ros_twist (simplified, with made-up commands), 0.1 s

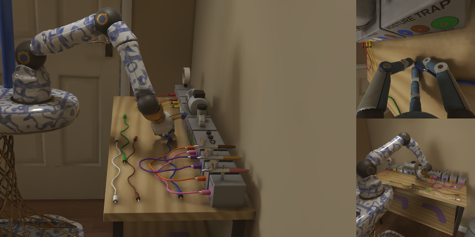R 601 -74 24, 40 61 -69, -39 -56 -73, 11, tips 0 -15 146, 10 5 146, -13 6 148. Base. Camera 421 -1585 660, 13 93 -35, 99 -11 6

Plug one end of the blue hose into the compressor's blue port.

twist: {linear: {x: 0.000, y: 0.000, z: 0.000}, angular: {x: 0.00, y: 0.00, z: 0.00}}
gripper: {position: 0.010}
thumb: {thumb_x: 0.000, thumb_y: 0.000, thumb_z: 0.000}
index: {index_x: 0.000, index_y: 0.000, index_z: 0.000}
middle: {middle_x: 0.000, middle_y: 0.000, middle_z: 0.000}
cmd_vel: {linear: {x: 0.000, y: 0.000}, angular: {z: 0.00}}
